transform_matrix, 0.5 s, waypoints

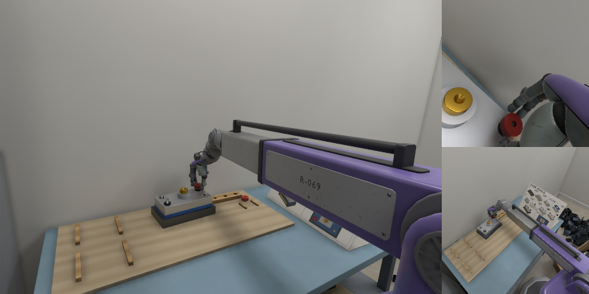R 835 137 106, 0 -1 -100, 91 41 -1, 37, tips 15 22 122, 24 73 123, 6 74 123, -8 31 76, -18 31 67. Base. Camera -63 308 473, 94 -27 -23, -27 -96 4
matrix: -0.405 0.914 -0.002 0.835 0.914 0.405 -0.012 0.137 -0.011 -0.006 -1.000 0.106; gripper: 0.037; thumb: 0.015 0.022 0.122; index: 0.024 0.073 0.123; middle: 0.006 0.074 0.123; ring: -0.008 0.031 0.076; little: -0.018 0.031 0.067
base: 0.000 0.000 0.000

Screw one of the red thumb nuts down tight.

matrix: -0.995 0.097 0.000 0.835 0.097 0.995 0.001 0.137 0.000 0.001 -1.000 0.106; thumb: 0.014 0.021 0.122; middle: 0.006 0.075 0.123; ring: -0.008 0.031 0.077; little: -0.018 0.032 0.070
